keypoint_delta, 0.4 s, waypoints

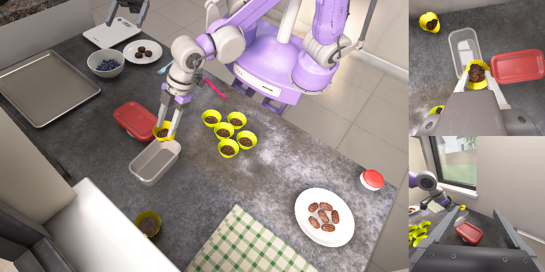R -209 427 706, -8 12 -99, -99 6 9, 80. L -76 608 459, -26 93 -26, -72 -1 70, 39. Camera 1480, 5 81 58, 100 -7 0

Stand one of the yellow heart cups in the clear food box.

R500500500 L497506467499500493513500495
